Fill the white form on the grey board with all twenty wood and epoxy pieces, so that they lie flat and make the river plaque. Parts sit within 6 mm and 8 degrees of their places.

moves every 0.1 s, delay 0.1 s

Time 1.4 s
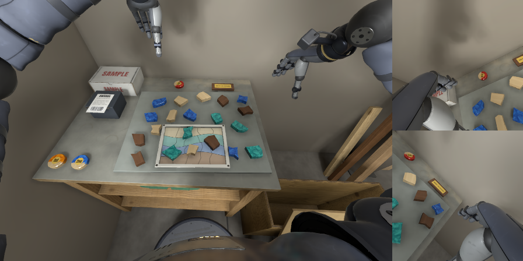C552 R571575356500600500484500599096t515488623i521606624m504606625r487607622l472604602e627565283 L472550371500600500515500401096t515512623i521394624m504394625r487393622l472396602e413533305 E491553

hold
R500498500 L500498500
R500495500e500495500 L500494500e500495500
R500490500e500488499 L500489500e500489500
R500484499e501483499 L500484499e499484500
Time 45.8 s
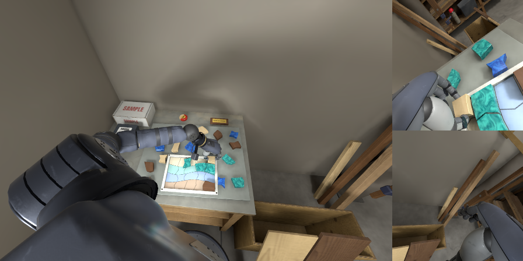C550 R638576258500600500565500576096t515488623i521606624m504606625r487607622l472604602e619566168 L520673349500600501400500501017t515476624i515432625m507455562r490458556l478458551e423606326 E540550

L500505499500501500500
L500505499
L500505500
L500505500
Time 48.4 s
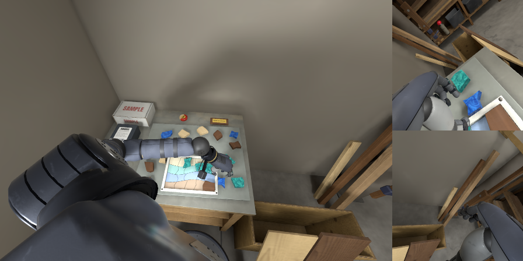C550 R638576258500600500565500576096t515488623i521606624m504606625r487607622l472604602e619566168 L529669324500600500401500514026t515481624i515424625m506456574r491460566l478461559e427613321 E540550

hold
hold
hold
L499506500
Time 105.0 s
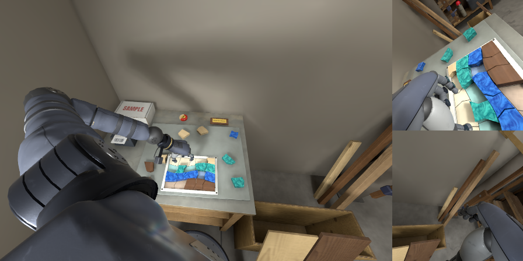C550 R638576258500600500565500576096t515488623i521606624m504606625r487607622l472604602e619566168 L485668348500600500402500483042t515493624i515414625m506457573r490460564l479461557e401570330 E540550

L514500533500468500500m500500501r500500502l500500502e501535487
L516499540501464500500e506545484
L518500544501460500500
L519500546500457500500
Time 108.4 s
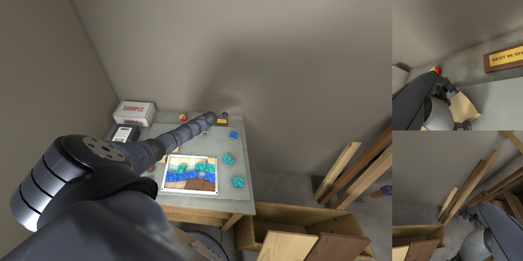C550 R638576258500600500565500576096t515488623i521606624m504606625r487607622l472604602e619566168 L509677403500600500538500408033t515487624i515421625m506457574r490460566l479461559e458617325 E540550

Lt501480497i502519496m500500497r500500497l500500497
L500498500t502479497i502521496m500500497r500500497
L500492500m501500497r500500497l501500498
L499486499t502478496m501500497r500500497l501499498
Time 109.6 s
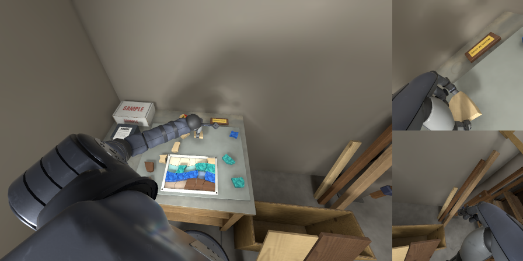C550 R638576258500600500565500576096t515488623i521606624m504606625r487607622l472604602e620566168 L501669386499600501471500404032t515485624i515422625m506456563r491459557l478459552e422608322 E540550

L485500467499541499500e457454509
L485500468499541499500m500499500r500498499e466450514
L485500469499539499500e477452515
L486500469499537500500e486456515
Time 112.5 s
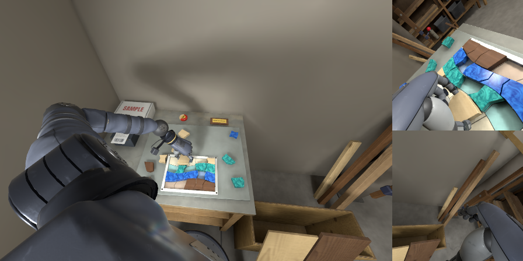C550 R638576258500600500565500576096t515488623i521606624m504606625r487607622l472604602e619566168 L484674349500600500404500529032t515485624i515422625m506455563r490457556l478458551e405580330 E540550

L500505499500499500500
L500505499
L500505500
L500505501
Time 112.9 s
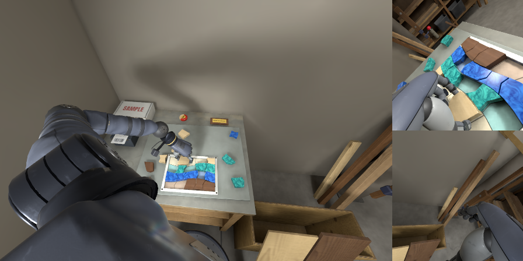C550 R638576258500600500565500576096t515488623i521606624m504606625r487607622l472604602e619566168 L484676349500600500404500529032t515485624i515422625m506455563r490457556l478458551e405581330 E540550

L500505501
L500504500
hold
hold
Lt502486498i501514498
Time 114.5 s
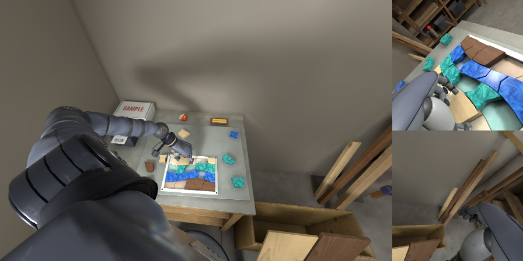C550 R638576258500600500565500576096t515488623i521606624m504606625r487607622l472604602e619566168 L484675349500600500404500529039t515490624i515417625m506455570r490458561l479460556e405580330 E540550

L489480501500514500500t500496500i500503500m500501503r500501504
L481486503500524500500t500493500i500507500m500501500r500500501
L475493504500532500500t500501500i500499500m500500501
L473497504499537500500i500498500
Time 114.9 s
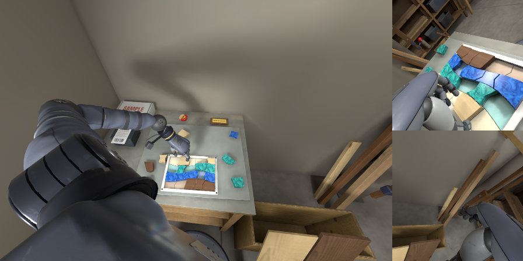C550 R638576258500600500565500576096t515488623i521606624m504606625r487607622l472604602e619566168 L478668350500600501416500554029t515484624i515423625m506457574r490460566l479461559e404577331 E540550

L471500504499539501500t500502500
L470501504500539501500
L470501504500539501500
L472502503500537501500
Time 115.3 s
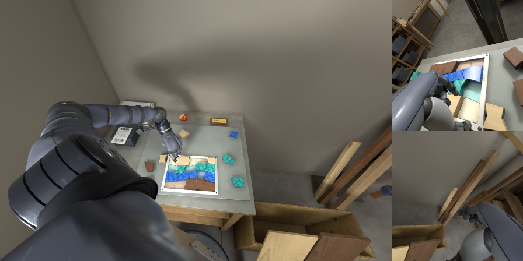C550 R638576258500600500565500576096t515488623i521606624m504606625r487607622l472604602e619566168 L465668352501600500459500591033t515486624i515420625m506456574r490460566l479461559e408581332 E540550

L475503503500533501500
L481504502500525501500
L489504501500516501500e504501503
L495503501500507501500e503499503
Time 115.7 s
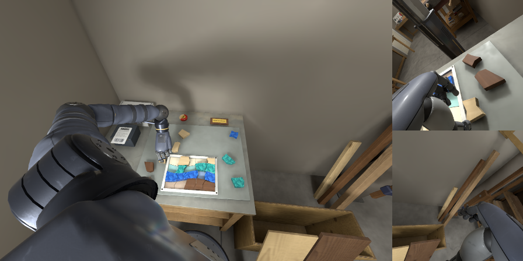C550 R638576258500600500565500576096t515488623i521606624m504606625r487607622l472604602e619566168 L456669353501600500501500600033t515486624i515420625m506456574r490460566l479461559e410582334 E540550

hold
hold
L500506499
L500512499
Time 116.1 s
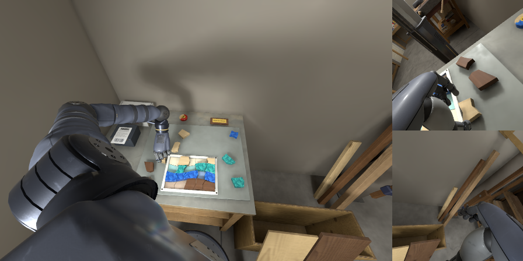C550 R638576258500600500565500576096t515488623i521606624m504606625r487607622l472604602e619566168 L455670353500600500504500600033t515486624i515420625m506456574r490460566l479461559e411582334 E540550

L500514499
L501514500t500497500i500503500
L500511500t500494500i500505500m500500499
L500507500t500496500i500503500m500501500
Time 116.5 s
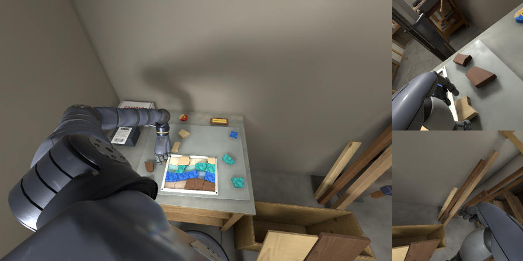C550 R638576258500600500565500576096t515488623i521606624m504606625r487607622l472604602e619566168 L455676353500600500504500600031t515485624i515422625m506456574r490460566l479461559e413586334 E540550

Lt500496500i500505500m500500501
Lt500496500i500505500m500500501
L500500500i500505500
Lm500500499
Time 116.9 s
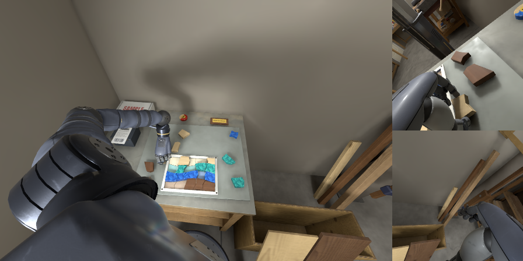C550 R638576258500600500565500576096t515488623i521606624m504606625r487607622l472604602e619566168 L455677353500600500504500600024t515481625i515426626m506457575r490460566l479461559e413586334 E540550

Lt500490498i501510498m500500497r500500498l500500499
Lt501482496i502518496r500500497l500500497
Lt501480495i502519495m500500497r500500497
L500499500t502479495i503521495m500500497r500500497l501499497
L500493500m500500497r500500497
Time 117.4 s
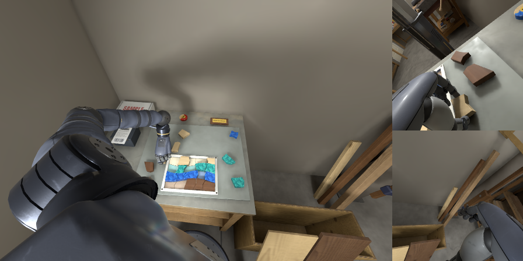C550 R638576258500600500565500576096t515488623i521606624m504606625r487607622l472604602e619566168 L455677353500600500504500600022t515479624i515428625m506457571r490460563l479461557e413586334 E540550

L500486500500499500500m500500497r500500497l501499498
L502483500500494500500m500500497r500500497l500500498
L505483499500487500500
L510488499500476499500m500500497r500499498l500500498
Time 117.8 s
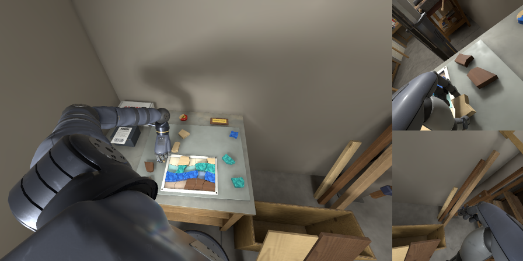C550 R638576258500600500565500576096t515488623i521606624m504606625r487607622l472604602e619566168 L456672353500600500500500600022t515479624i516428626m506456567r490460559l479460554e411583334 E540550

L513494499500467499500
L515498499500462500500
L517500499500460500500m500499498r499499499l500499499
L517500499500459500500
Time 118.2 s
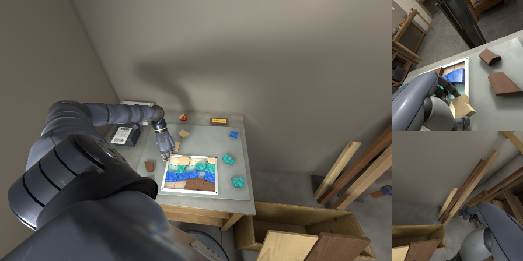C550 R638576258500600500565500576096t515488623i521606624m504606625r487607622l472604602e619566168 L461669352500600500457500590022t515479624i516428626m506456565r491459558l479460552e406578332 E540550

L518500499500458499500
L517500498500458499500r500499499l500499499
L517500498500459499500
L516500499501462500500
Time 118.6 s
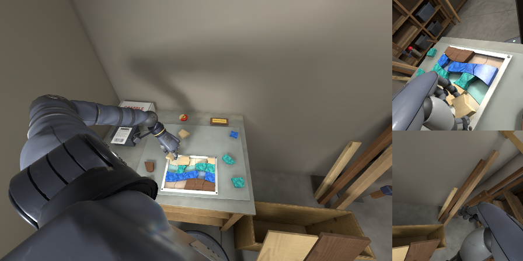C550 R638576258500600500565500576096t515488623i521606624m504606625r487607622l472604602e619566168 L469669352500600499409500542022t515479624i516428626m506455563r490458556l478458551e400570329 E540550

L514500499501466500500
L511500499501471500500
L508500499500480500500
L507499500500486499500
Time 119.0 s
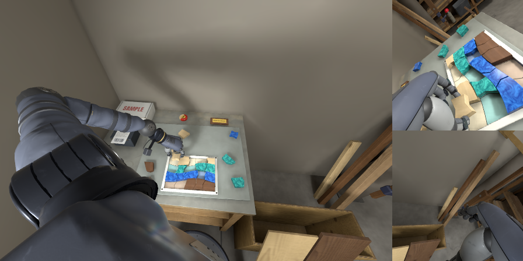C550 R638576258500600500565500576096t515488623i521606624m504606625r487607622l472604602e619566168 L475669351499600500400499495022t515479624i516428626m506455563r490458556l478458551e399566329 E540550

L505500500500488500500
L504500499500489500500
L505500499500489500500
L505500499500489500500
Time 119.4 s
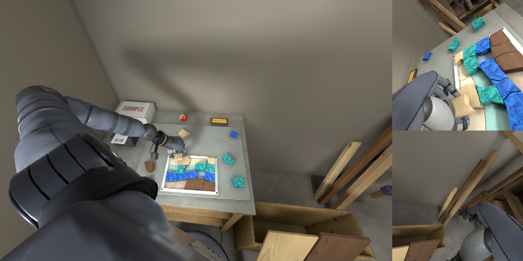C550 R638576258500600500565500576096t515488623i521606624m504606625r487607622l472604602e619566168 L477669351500600500402500478022t515479624i516428626m506455563r490458556l478458551e399566329 E540550

L505500499500488500500
L506500499500484500500
L508500500500480500500
L509499501501478500500
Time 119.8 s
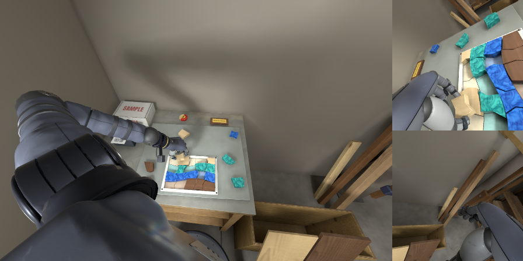C550 R638576258500600500565500576096t515488623i521606624m504606625r487607622l472604602e619566168 L480669351499600500409499459022t515479624i516428626m506455563r490458556l478458551e397571326 E540550

L511499501501475500500
L513500500500468500500t503479495r500499500
L516500499500461500500e508558469
L517500498501459500500e519565467
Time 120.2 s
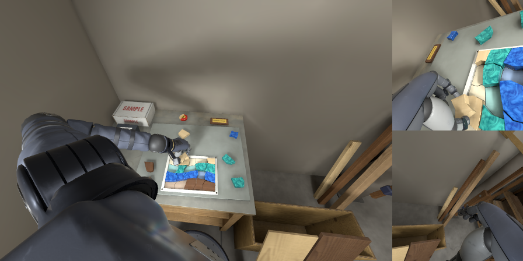C550 R638576258500600500565500576096t515488623i521606624m504606625r487607622l472604602e619566168 L484669351500600500429500429022t516479624i516428626m506455563r490457556l478458551e397583319 E540550

L518500499501459500500e531566467
L517503498500461500500e540561471
L516505498500465500500
L513506498500475500500
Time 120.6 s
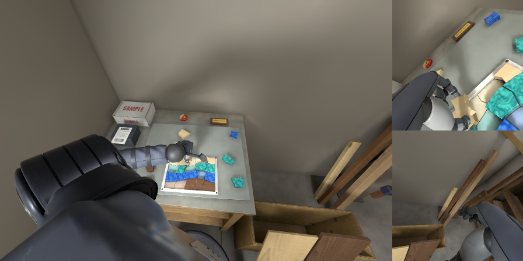C550 R638576258500600500565500576096t515488623i521606624m504606625r487607622l472604602e619566168 L492669350501600500489500401022t516479624i516428626m506455563r490457556l478458551e413615302 E540550

L509506499500485501500
L504504500500493501500
hold
L500500500500500500500
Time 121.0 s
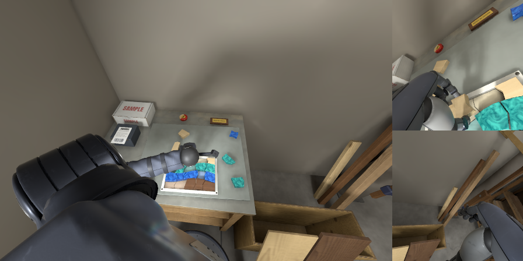C550 R638576258500600500565500576096t515488623i521606624m504606625r487607622l472604602e619566168 L494671350500600500510500400022t516479624i516428626m506455563r490457556l478458551e419621300 E540550

hold
hold
L500502499
L500504500
L500505500
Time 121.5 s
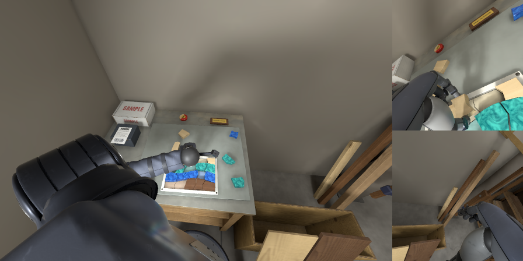C550 R638576258500600500565500576096t515488623i521606624m504606625r487607622l472604602e619566168 L494672350500600500509500400022t516479624i516428626m506455563r490457556l478458551e419621300 E540550

L500504500
L500504499
L499505499500501500500
L499506499
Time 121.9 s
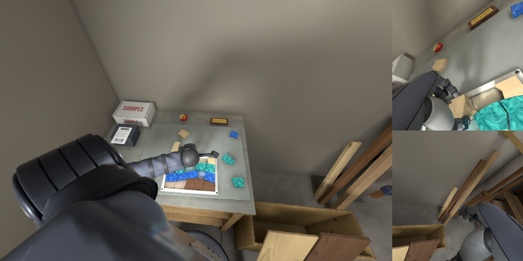C550 R638576258500600500565500576096t515488623i521606624m504606625r487607622l472604602e619566168 L495674350500600500509500400022t516479624i516428626m506455563r490457556l478458551e420621299 E540550

L499505500
L500505500
L500504501
L500502501
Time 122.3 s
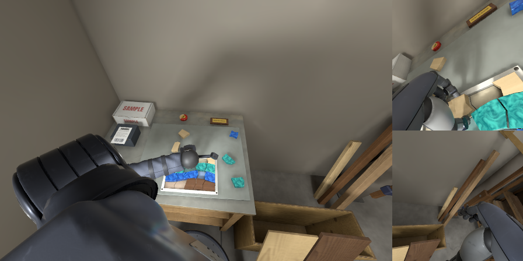C550 R638576258500600500565500576096t515488623i521606624m504606625r487607622l472604602e619566168 L494676350500600500508500400022t516479624i516428626m506455563r490457556l478458551e419621299 E540550

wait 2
L499501501
Lt501484497i501515497
Lt500495499i500505499
Lt500501500i500499500
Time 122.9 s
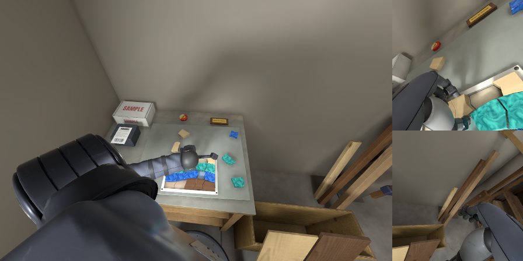C550 R638576258500600500565500576096t515488623i521606624m504606625r487607622l472604602e619566168 L494676350500600500508500400023t516480625i516428626m506455563r490457556l478458551e419621299 E540550

Lt500502500i500498500
Lt500502500i500496500
Lt500502500i500496500
Lt500502500i500496500
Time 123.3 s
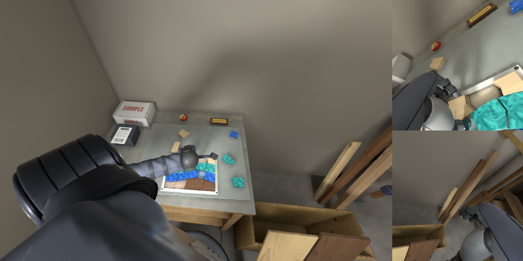C550 R638576258500600500565500576096t515488623i521606624m504606625r487607622l472604602e619566168 L494676350500600500508500400027t516483625i516426625m506455563r490457556l478458551e419621299 E540550

Lt500501500
L500499500i500496501
L500493500
L499486502t500504500i500495500m500501502r500501502l500501501
L497482509500504500500t500505500i500496500m500501506r500503503l500502504
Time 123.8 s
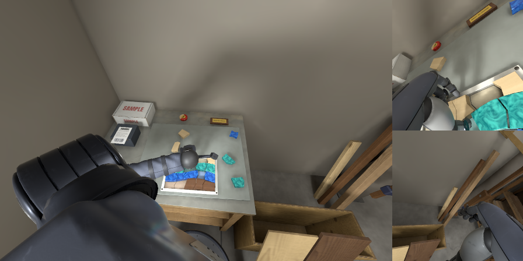C550 R638576258500600500565500576096t515488623i521606624m504606625r487607622l472604602e619566168 L494674350500600500508500400030t516484625i516421626m506455563r490457556l478458551e419620299 E540550

L495482519500510500500t499504500r500501503l501503504e485482520
L490487535500518500500i499499500m500500506r500501506l501501505e478470530
L485494548499524500500m500500506
L482498556499528500500r500501504l500500503
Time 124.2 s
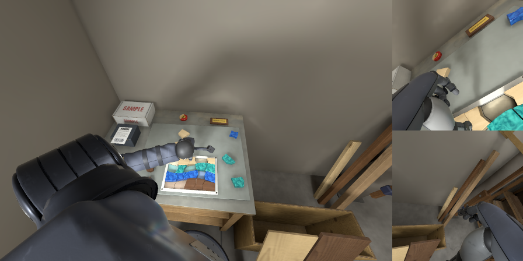C550 R638576258500600500565500576096t515488623i521606624m504606625r487607622l472604602e619566168 L491668361499600500489500401036t516488625i515418626m506457570r490459562l479461556e411609311 E540550

L482500558500530499500r500500502
L483500557500530499500r500500502l500500502
L484501553500527499500
L487502542500520499500
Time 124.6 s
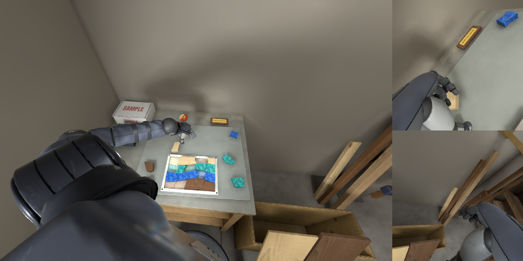C550 R638576258500600500565500576096t515488623i521606624m504606625r487607622l472604602e620566168 L484668385499600499448499415036t515489625i515418626m506457574r490460565l478461559e408592325 E540550

L491503528501513499500
L495502514501507500500
hold
L500500500
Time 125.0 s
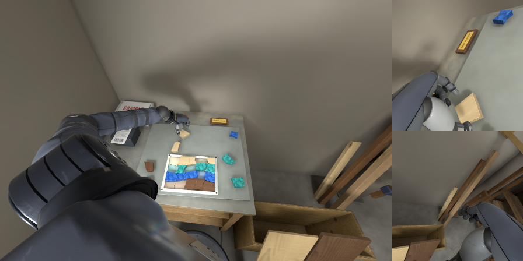C550 R638576257500600500565500576096t515488623i521606624m504606625r487607622l472604602e619566168 L481669395500600500434500425036t515489625i515418626m506457574r490460566l478461559e409589329 E540550

hold
hold
hold
L500506499
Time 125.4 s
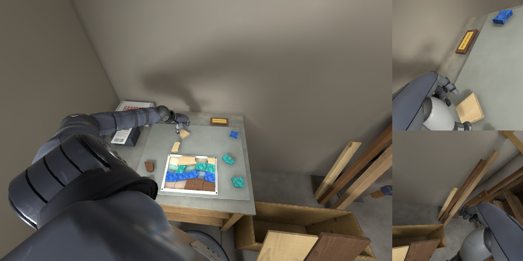C550 R638576258500600500565500576096t515488623i521606624m504606625r487607622l472604602e619566168 L481669396500600500434500425036t515489625i515418626m506457574r490460566l478461559e410589329 E540550

L500512499
L500515500
L500514501t500497500i500503500
L500511500t500495500i501504500
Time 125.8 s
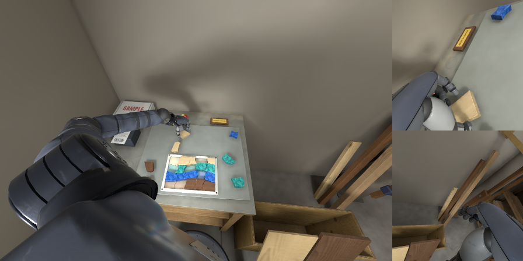C550 R638576258500600500565500576096t515488623i521606624m504606625r487607622l472604602e619566168 L481675396500600500434500425035t515488625i515419626m506457574r490460566l478461559e412593328 E540550

L500507500t500497500i500502500
Lt500496500i500505500
L500501500t500496500i500506500
L500500500i500506500
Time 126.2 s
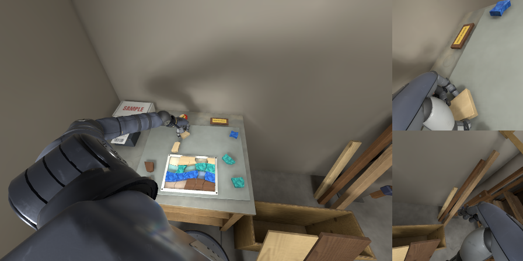C550 R638576258500600500565500576096t515488623i521606624m504606625r487607622l472604602e619566168 L481677396500600500434500425028t515484625i515424626m506457574r490460566l478461559e412594328 E540550

Li500504499
Lt500489498i501511497m500500498r500500498l501500499
Lt501481497i502518496m500500497r500500497l501500497
Lt501479495i502520495m500500497
L500498500t501479495i502521495m500500497r500500497l501500497
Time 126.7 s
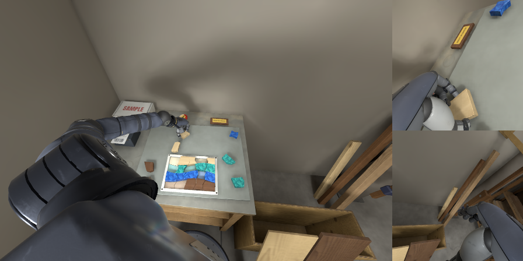C550 R638576258500600500565500576096t515488623i521606624m504606625r487607622l472604602e619566168 L481677396500600500434500425026t515483625i515426625m506457572r490460564l479461558e412594328 E540550

L500492500m500500497r500500497
L500486498m500500497r500500497l500500498
L498483491500497500500m500500497r500500497l500500498
L495484481500493500500
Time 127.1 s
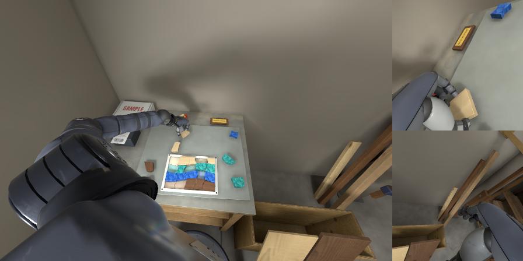C550 R638576257500600500565500576096t515488623i521606624m504606625r487607622l472604602e619566168 L481674395500600500434500425026t515482624i514426625m506456568r490460561l479460555e411592328 E540550

L492489466500488500500m500500497r500499497l500499498
L490494453500484500500
L489498445500482500500
L488500443500480500500t501479496m500499498r499499499l500499499
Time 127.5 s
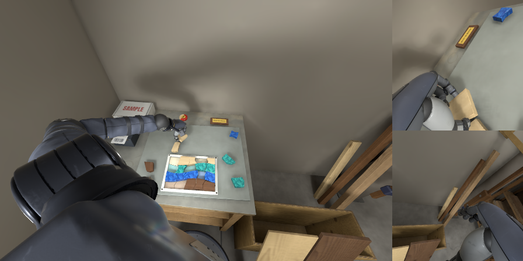C550 R638576258500600500565500576096t515488623i521606624m504606625r487607622l472604602e619566168 L477669379500600500450500413026t515482624i514426625m507456565r491459557l479459552e400589318 E540550

L488502444499480500500
L489504449499482500500
L491506461500486500500r500498499
L494507474500491500500e498511478
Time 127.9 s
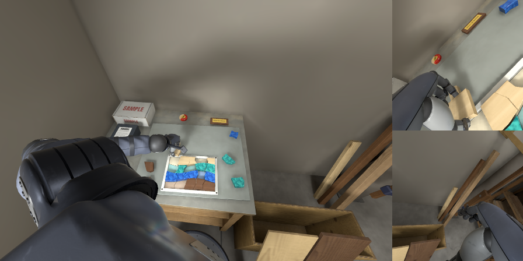C550 R638576258500600500565500576096t515488623i521606624m504606625r487607622l472604602e619566168 L472670356500600500476500403026t515482624i514427625m507455563r490458556l478459552e394595302 E540550

L498505488500495500500
hold
L500501500499500500500
L500500500
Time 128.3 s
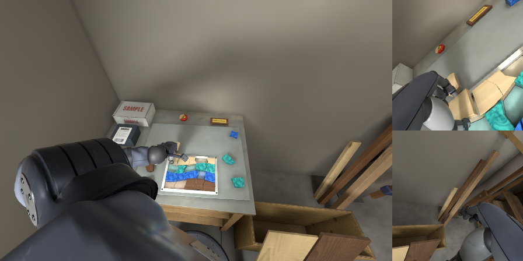C550 R638576258500600500565500576096t515488623i521606624m504606625r487607622l472604602e619566168 L471672351500600500482500402026t515482624i514427625m507455563r490457556l478459551e394597300 E540550

hold
hold
L500501499500501500500
L500503499500502500500
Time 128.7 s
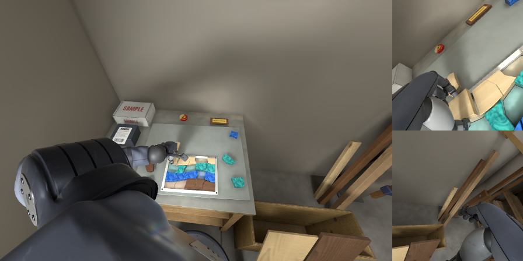C550 R638576258500600500565500576096t515488623i521606624m504606625r487607622l472604602e619566168 L471671351500600500482500402026t515482624i514427625m507455563r490457556l478459551e394597300 E540550

L499505500
L499505500
L501505500
L501505499
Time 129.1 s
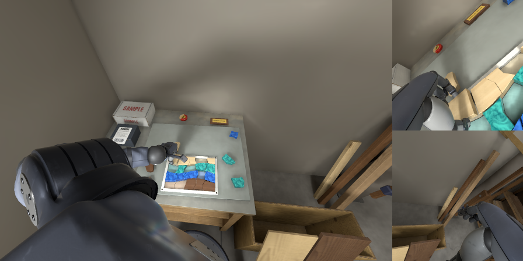C550 R638576258500600500565500576096t515488623i521606624m504606625r487607622l472604602e619566168 L471673351500600500480500402026t515482624i514427625m507455563r490457556l478459551e394598299 E540550

L500505499
L500505500
L500505501
L500505501
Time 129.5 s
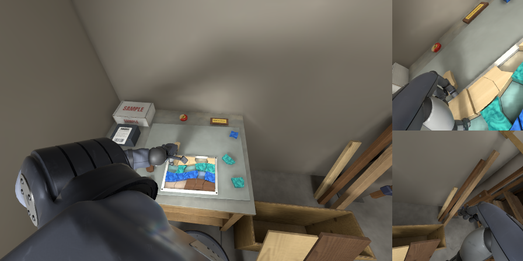C550 R638576258500600500565500576096t515488623i521606624m504606625r487607622l472604602e619566168 L471675351500600500480500402026t515482624i514427625m507455563r490457556l478459551e395599299 E540550

hold
Lt500479496
hold
hold
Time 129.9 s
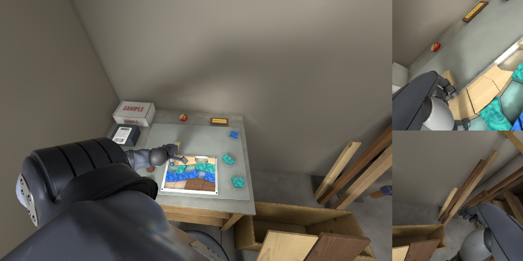C550 R638576258500600500565500576096t515488623i521606624m504606625r487607622l472604602e619566168 L471677351500600500480500402026t515482624i514427625m507455563r490457556l478459551e395599298 E540550

Lt500489498i502510498
Lt501500500i500500501
Lt501501500i500498500
Lt501502500i500497500
